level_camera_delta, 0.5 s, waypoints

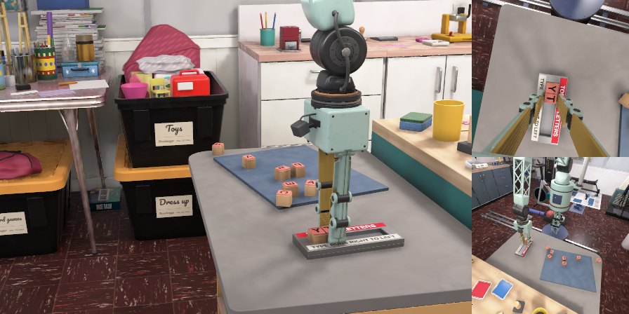R 177 470 1071, 0 100 0, -26 0 97, 38. Base. Camera 1225, 0 29 96, 100 2 0

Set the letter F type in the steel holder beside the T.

R499462506500497500499 B500500500
